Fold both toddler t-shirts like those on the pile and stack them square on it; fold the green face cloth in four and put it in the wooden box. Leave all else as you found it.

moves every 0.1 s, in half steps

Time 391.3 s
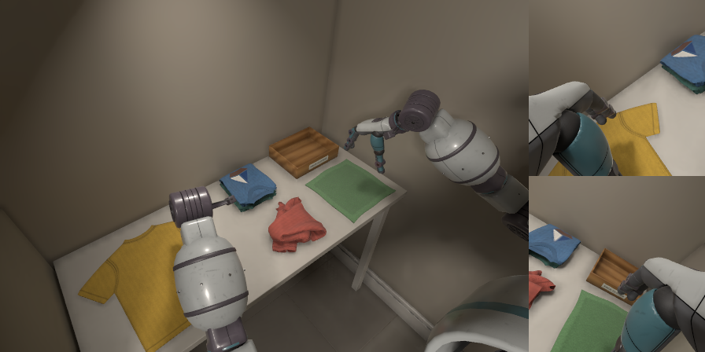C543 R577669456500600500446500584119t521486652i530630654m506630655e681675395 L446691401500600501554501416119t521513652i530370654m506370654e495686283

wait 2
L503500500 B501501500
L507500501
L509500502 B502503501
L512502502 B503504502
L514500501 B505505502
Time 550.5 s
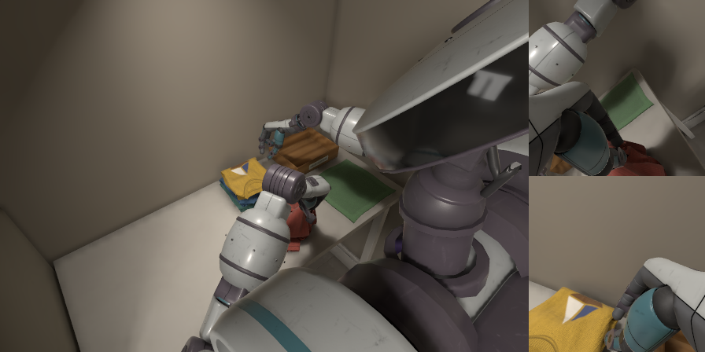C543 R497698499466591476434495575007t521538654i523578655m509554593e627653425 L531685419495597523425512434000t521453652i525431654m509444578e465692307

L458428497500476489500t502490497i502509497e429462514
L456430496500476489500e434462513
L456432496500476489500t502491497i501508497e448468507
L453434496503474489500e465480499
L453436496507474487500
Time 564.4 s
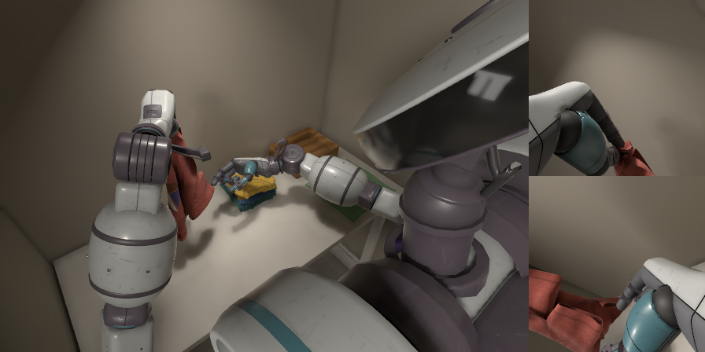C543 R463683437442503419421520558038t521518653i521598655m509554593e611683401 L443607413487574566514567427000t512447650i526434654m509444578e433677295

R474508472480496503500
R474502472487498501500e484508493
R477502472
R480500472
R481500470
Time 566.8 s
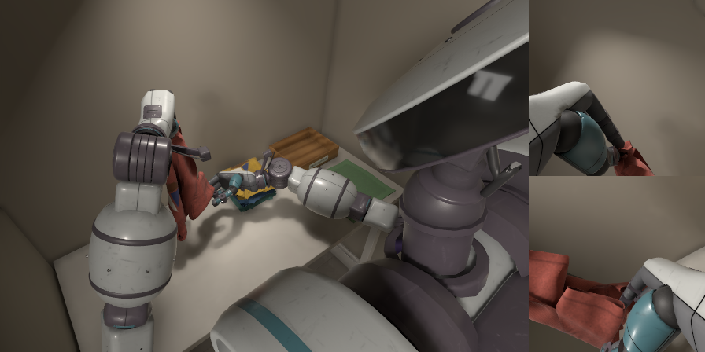C543 R453682423443496418420523555033t521522653i521595655m509554593e605687397 L443607413487574566514567427000t512447650i526434654m509444578e433677295

R487496482t500504500i500495500
R489496483t500503500i500495500
R487496485t500503500i500495500
R487498485t500503500i500495500
R487498482t500504500i500495500
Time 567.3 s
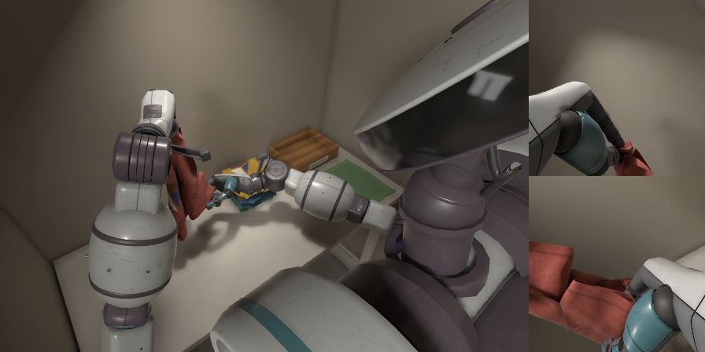C543 R449681419443496418420523555023t521527653i522587655m509554593e604688396 L443607413487574566514567427000t512447650i526434654m509444578e433677295

R487498482t500504500i500495500
R489496483t500504500i501495500
R493498490t500504500i501495500
R497498497t500504500i501495500
Rt500504500i500495500
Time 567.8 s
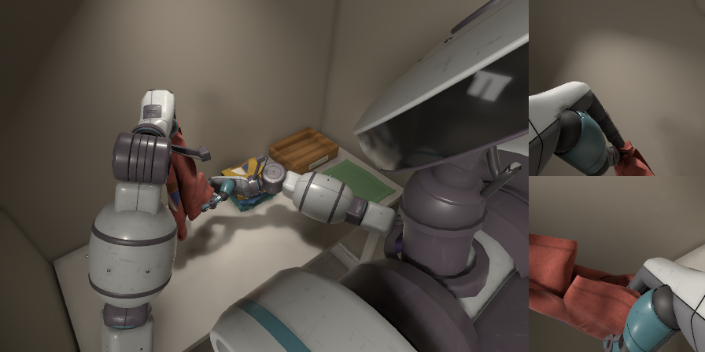C543 R447681416443496418420523555014t521533653i524580655m509554593e603688395 L443607413487574566514567427000t512447650i526434654m509444578e433677295

Rt500504500i500495500
R500500500t500504500i500495500
Rt500504500i501495500
Rt500505500i501495500
Rt500505500i501495500
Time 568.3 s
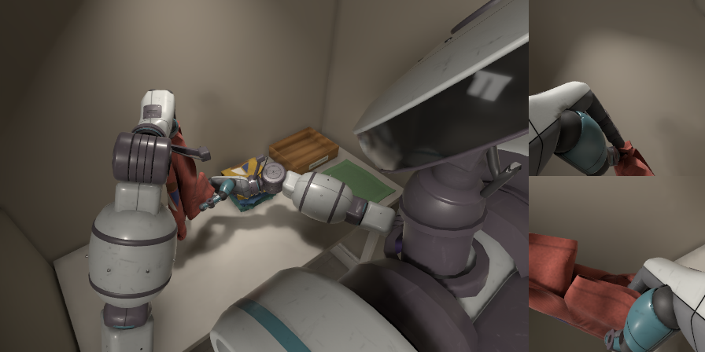C543 R447681416443496418420523555003t522539653i524572655m509554593e603688395 L443607413487574566514567427000t512447650i526434654m509444578e433677295

Rt500505500i501495500
Rt500505500i500495500
Rt500505500i500495500
Rt500505500i501495500
Rt500505500i501494499
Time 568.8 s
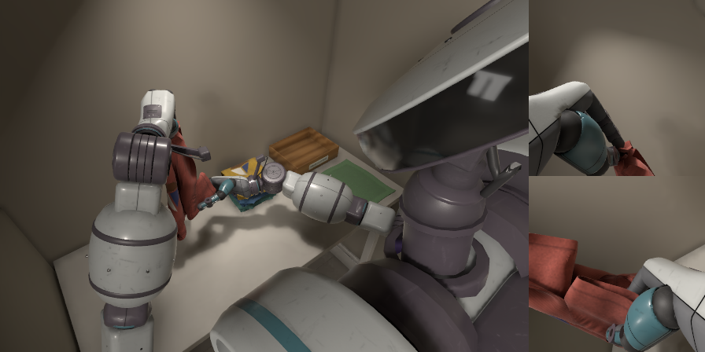C543 R447681416443496418420523555000t522545654i525566656m509554593e603688395 L443607413487574566514567427000t512447650i526434654m509444578e433677295

Rt500506500
Rt500505499i500497499
Rt501511496i502488496m500500499
Rt502520493i504478492m500499496
Rt503527489i505471487
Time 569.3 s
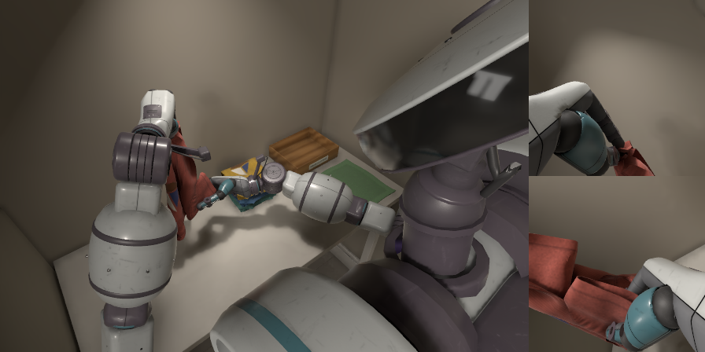C543 R447681416443496418420523555000t522547654i530564655m509554590e603688395 L443607413487574566514567427000t512447650i526434654m509444578e433677295

Rm500500496
Rm500500496
Rm500500496
Rm500500496
Rm500500496
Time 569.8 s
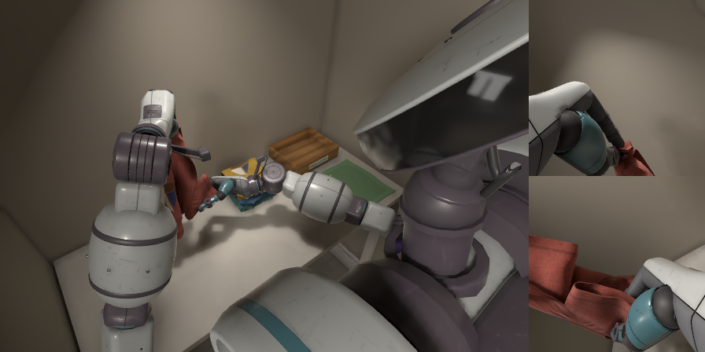C543 R447681416443496418420523555000t515549652i527561654m509554584e603688395 L443607413487574566514567427000t512447650i526434654m509444578e433677295

Rm500500496
Rm500500496
Rm500501497
hold
Rm500502499
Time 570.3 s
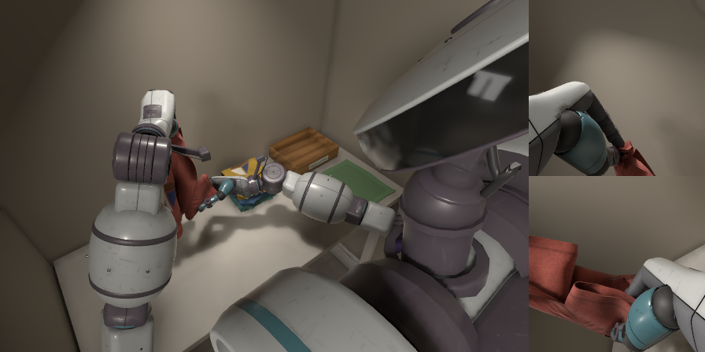C543 R447681416443496418420523555000t515549652i527561654m509555579e603688395 L443607413487574566514567427000t512447650i526434654m509444578e433677295

hold
hold
hold
hold
hold
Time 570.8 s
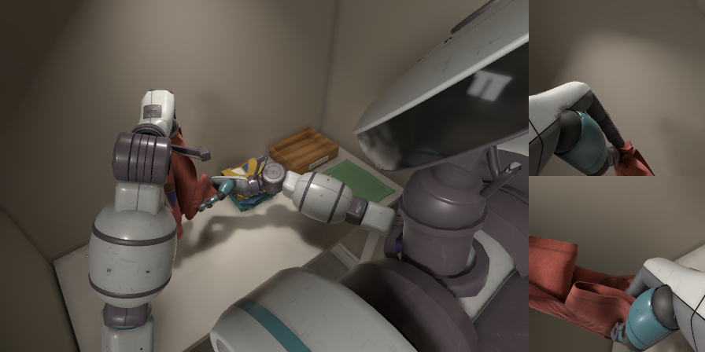C543 R447681416443496418420523555000t515549652i527561654m509556579e603688395 L443607413487574566514567427000t512447650i526434654m509444578e433677295

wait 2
L499500501
R497500503 L497500503 B499500500
R494500506 L494500506 B497500500
R492500509 L493500507 B494500500
R492500511 L492498511 B492500500
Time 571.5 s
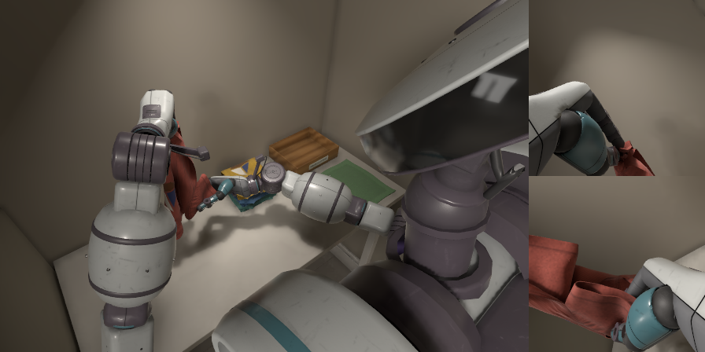C543 R447681416443496418420523555000t515549652i527561654m509556579e602688395 L442607414487574566514567427000t512447650i526434654m509444578e433677294

R492500514 L490498513 B490500500
R489500517 L487498516 B489500500
R483500520 L485500518 B487500500
R480500523 L483500523 B486500500
R480498523e476492516 L482500524 B485500500
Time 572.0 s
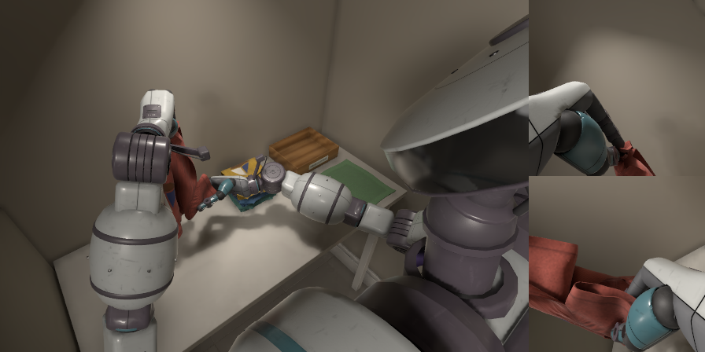C543 R447681416443496418420523555000t515549652i527561654m509556579e601687392 L443607414487574566514567427000t512447650i526434654m509444578e436675292

R482500524e476490516 L480498523 B484500499
R480498526500500500500e475490514 L479498524 B483500499
R479500527 L479500527 B483500500
R479502527 L479502527 B483500500
R478500528 L479500527 B483500500
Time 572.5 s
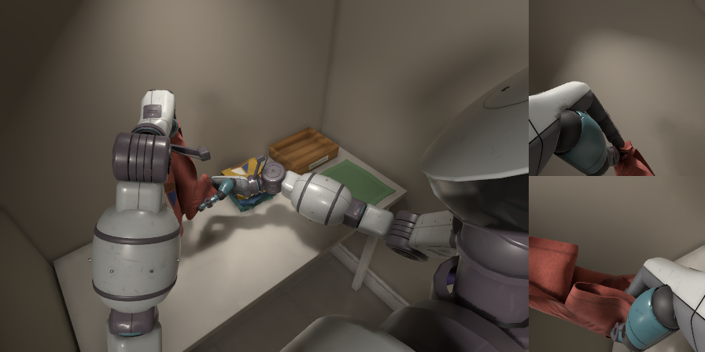C543 R447681416443496418420523555000t515549652i527561654m509556579e599685389 L443607414487574566514567427000t512447650i526434654m509444578e440673288

R479500527 L478498526 B483500500
R479500527 L479500527 B483500500
R480500526 L479498524 B484500499
R482500524 L480500523 B485500499
R483500523 L482500521 B486500500
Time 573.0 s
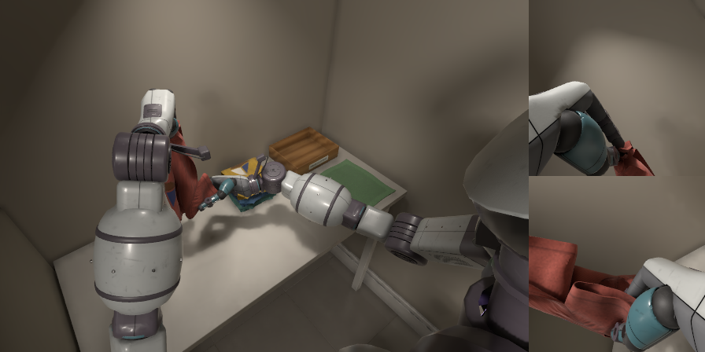C543 R447681417443496418420523555000t515549652i527561654m509556579e597683385 L443607414487574566513567427000t512447650i526434654m509444578e444671285

R485502519 L483502520 B487500500
R486500517 L486500517 B489500500
R489498514 L489498514 B491500500
R492500511 L492500511 B492500500
R492502509 L493500510 B494500500
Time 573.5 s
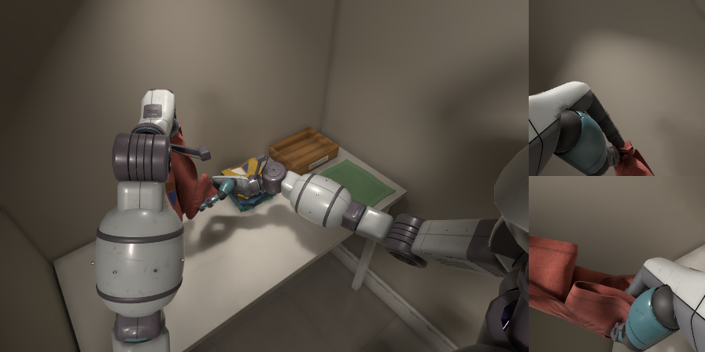C543 R448681416443496418420523555000t515549652i527561654m509556579e595681382 L443607414487574566514567427000t512447650i526434654m509444578e447669283

L496500504
R497498503
hold
hold
hold
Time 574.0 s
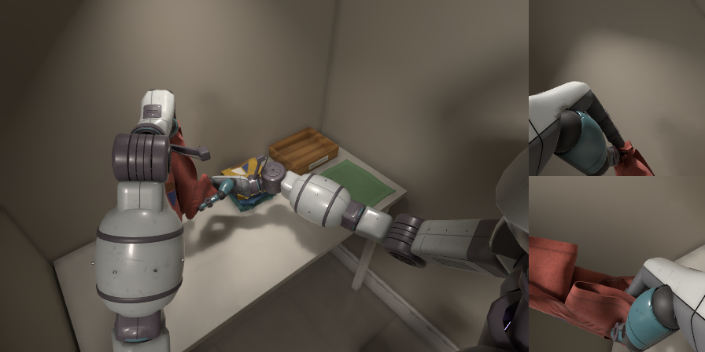C543 R447681417443496418420523555000t515549652i527561654m509556579e595681382 L443607414487574566514567427000t512447650i526434654m509444578e447669283

hold
hold
hold
hold
hold
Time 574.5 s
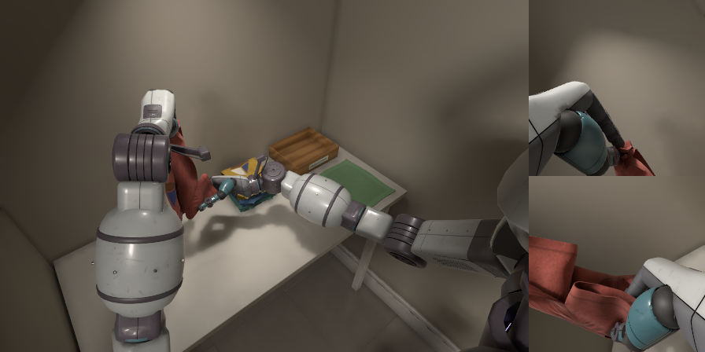C543 R447681417443496418420523555000t515549652i527561654m509556579e595681382 L443607414487574566514567427000t512447650i526434654m509444578e447669283

hold
hold
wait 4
R521484513511502497500 L496500496500498500500
R543468525524502496500 L493500493
R555454535531502494500t509524491 L493498490497496500500
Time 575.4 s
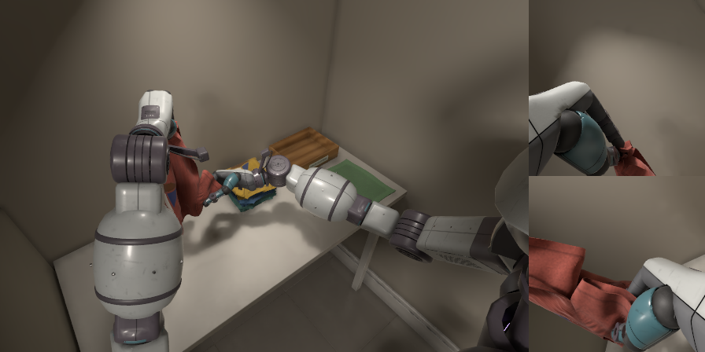C543 R452677420442506419421519558000t515550652i527561654m509556579e599680385 L442607413487574566514567427000t512447650i526434654m509444578e447669283

R554454531530502493500 L493498490497496500500
R553452529530504493500 L491498489497496500500
R548452528530504493500 L489500489499496499500
R545450525530502493500 L490498487499496499500
R543448522530500493500 L491500489499496499500
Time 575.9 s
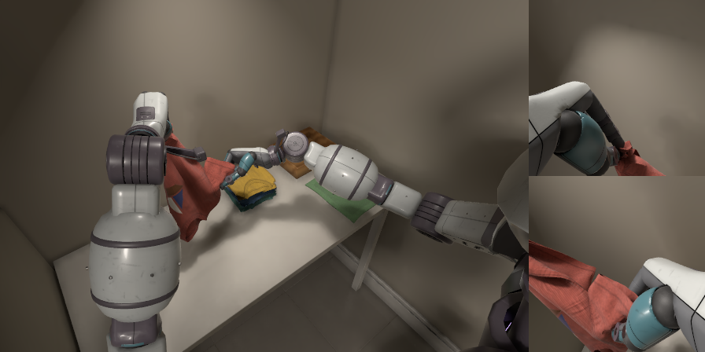C543 R465667427441530425424508564000t514550652i527561654m509556579e614672393 L439607410485575564517566427000t512447650i526434654m509444578e446669281

R543446519528502494500 L491500489497496500500
R540444517530502496500 L493500490497496500500
R537444517531502494500e547454532 L493498487
R534442514530504493500 L493498487497496500500
R533440512527506493500 L491502486
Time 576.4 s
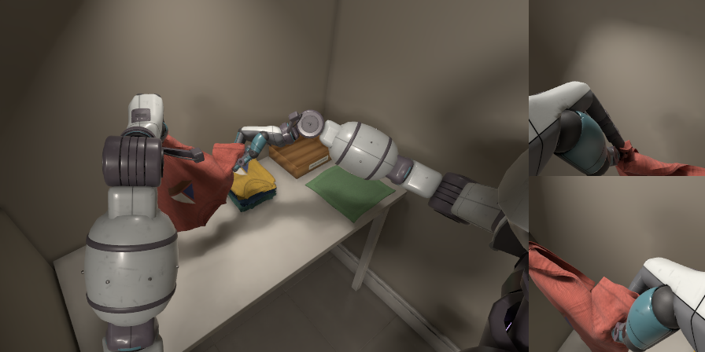C543 R474653432441551438426495567000t514550652i527561654m509556579e626661401 L437607407483577562520564426000t512447650i526434654m509444578e445669280

R533438507524508493500 L493504487496496499500
R533436504524510493500 L491506486
R533432501525510494500 L493504484496496499500
R531432500525510494500 L493508484
R530430498524510493500 L494508486496496499500
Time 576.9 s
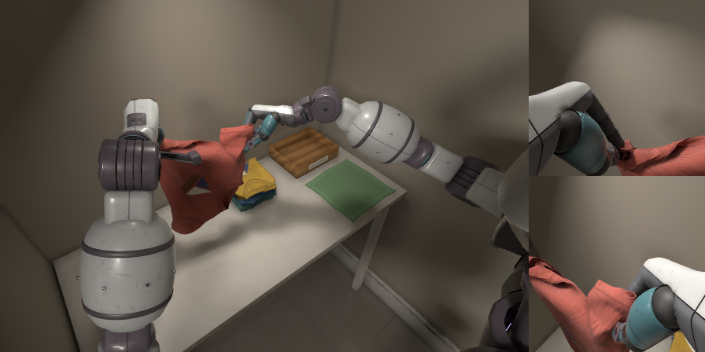C543 R482638434439566456431484571000t514550652i527561654m509556579e636651406 L436608403482579559522562425000t512447650i526434654m509444578e444669278

R530428496524510493500 L493512484
R528424491524510493500 L494512483496498499500
R527424490524510493500 L494514483496498499500
R523426489523510494500 L496510484496496499500
R516454493516506496500 L496508490
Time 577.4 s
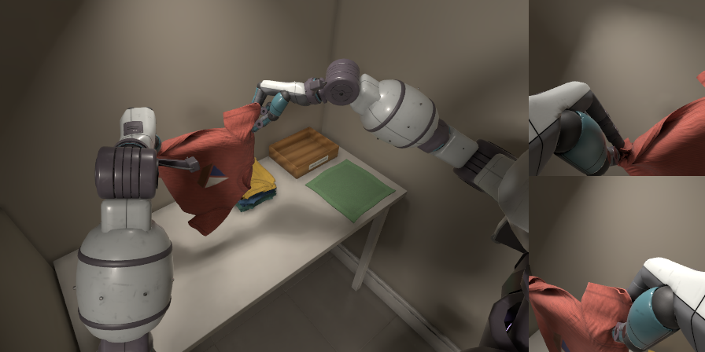C543 R489620432440576477437473573000t514551652i527561654m509556579e640641411 L434611399482581556525559423000t512447650i526434654m509444578e444670275

R506482497 L499504496
hold
hold
hold
hold
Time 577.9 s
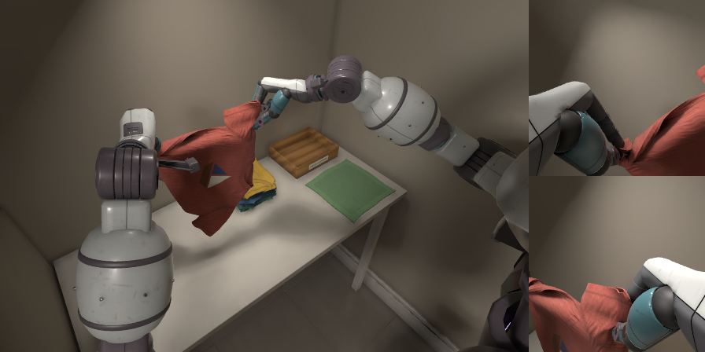C543 R489619433440577478437472572000t514551652i527561654m509556579e640640411 L434612399482581556525559423000t512447650i526434654m509444578e444670274

hold
hold
hold
hold
hold
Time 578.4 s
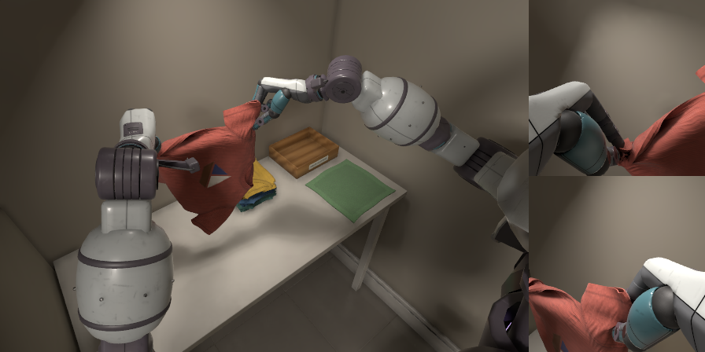C543 R489619432440577477437472572000t514551652i527561654m509556579e640640411 L434612399482581556525559423000t512447650i526434654m509444578e444670274

hold
hold
hold
hold
hold
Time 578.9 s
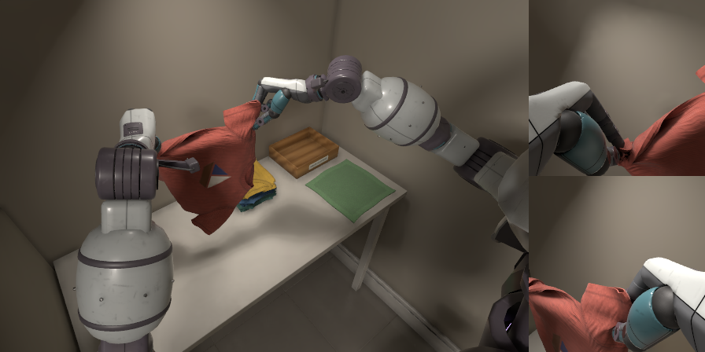C543 R489619432440577477437472572000t514551652i527561654m509556579e640640411 L434612399482581556525559423000t512447650i526434654m509444578e444670274

hold
hold
hold
hold
hold
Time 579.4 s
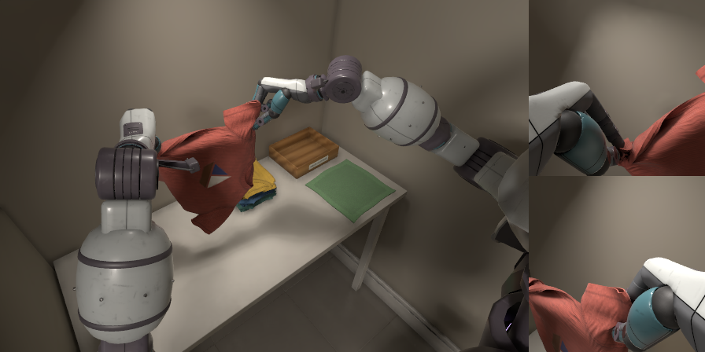C543 R489619432440577477437472572000t514551652i527561654m509556579e640640411 L434612399482581556525559423000t512447650i526434654m509444578e444670274

hold
hold
hold
hold
R497478497504502499500 L504518504497502494500
R493458493510504499500 L509534508494504489500
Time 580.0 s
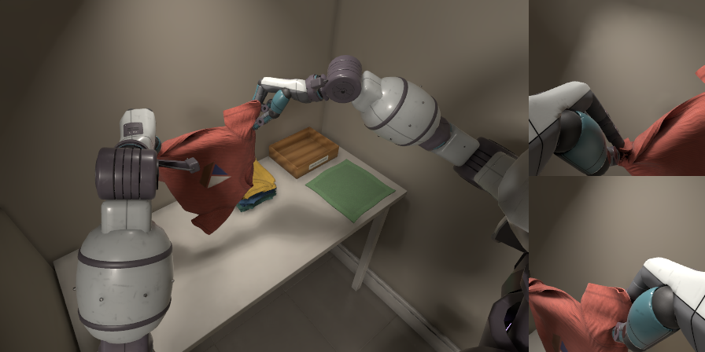C543 R489619432440577478437472572000t514551652i527561654m509556579e640640412 L434612399482581556525559423000t512447650i526434654m509444578e444670274

R489442492513504498500 L510546510493504484500
R490446493513502498500 L509546508493504484500
R491446494513502498500 L510546510493504484500
R491446492511504497500 L513542510493504484500
R491446492511504497500 L513544510491504486500
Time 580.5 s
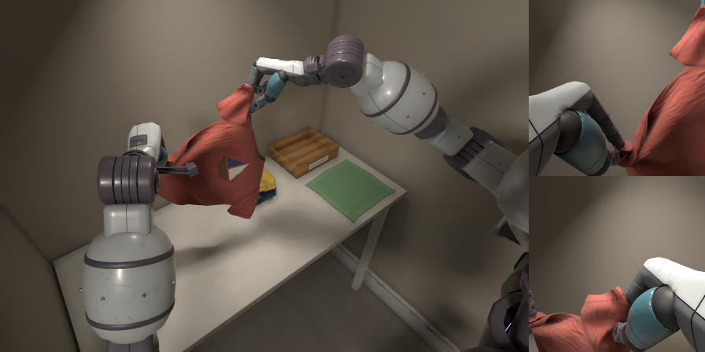C543 R487604431441580489439465571000t514551652i527561654m509556579e633634416 L438624402496586551530549418000t512447650i526434654m509444578e448673274

R491446492513504498500 L510544510491504486500
R491446492513502498500 L510546510493504484500
R491446492513502498500 L510544510493504484500
R491444492511504497500e472464517 L510544510493504484500
R491448492511504497500e473466516 L510540510494504486500
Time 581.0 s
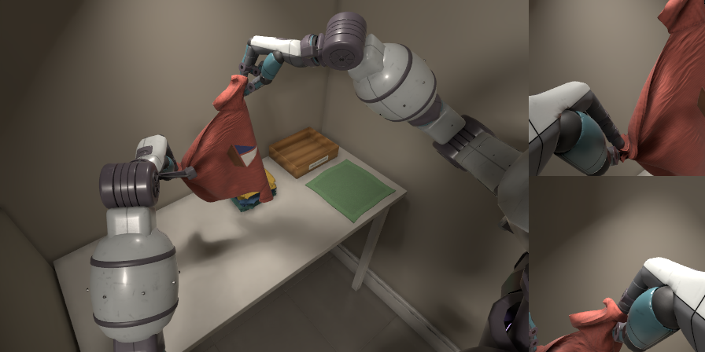C543 R485591429442582499440458568000t514551652i527561654m509556579e625628420 L441635404509589545533540414000t512447650i526434654m509444578e451676274

R494464494e483478511 L507528507496502490500
R499488499503500500500 L504514501
L500502500
hold
hold
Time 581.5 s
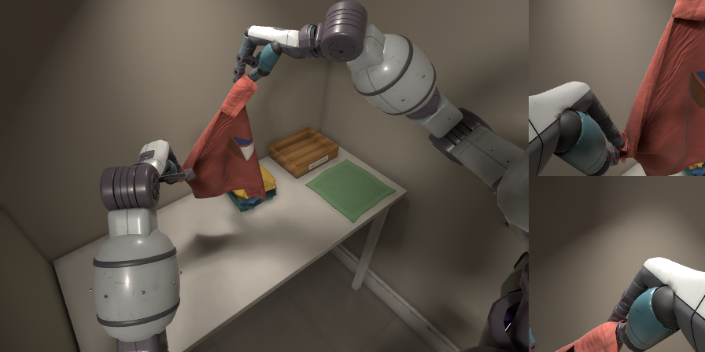C543 R484587429443582502440456567000t514551652i527561654m509556579e623625421 L442639405514589543533537413000t512447650i526434654m509444578e452677274

R500500500 Lt511483494i503520491m500500501
Lt510496498i500506496m500501504
Lt509518502i497485500m499499508
Lt510527503i496476501m499501512
Lt507529502i496472501m500501510
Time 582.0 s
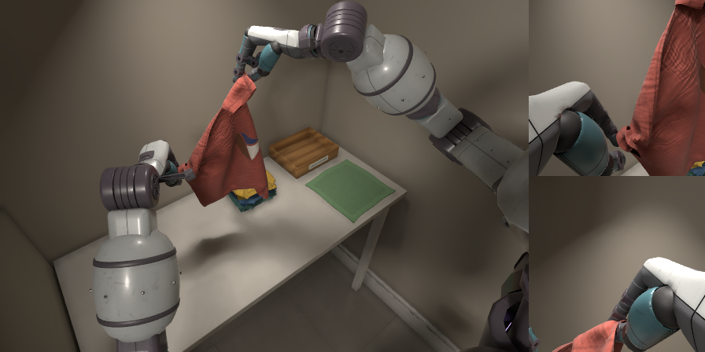C543 R484587429442582502440456567000t514551652i527561654m509556579e623625421 L442639405513589543533537413007t520461652i523422654m508445586e452677274

Lt502517501i498484500m500502505
Lt500506500i499494500m500500502
hold
hold
Li500501500
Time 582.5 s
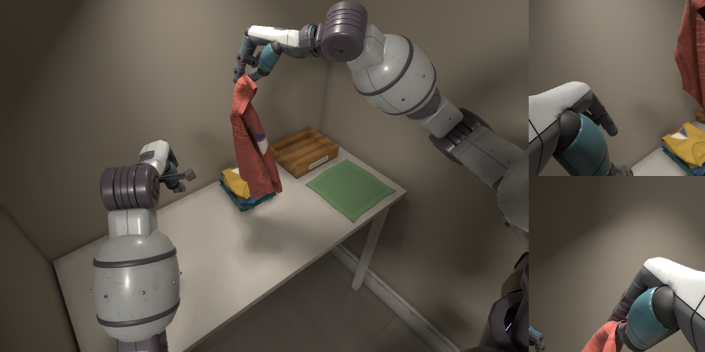C543 R484587429443582502440456567000t514551652i527561654m509556579e623625421 L442639405513589543533537413031t522478653i521406655m508446592e452677274

Lm500500501
hold
hold
hold
hold
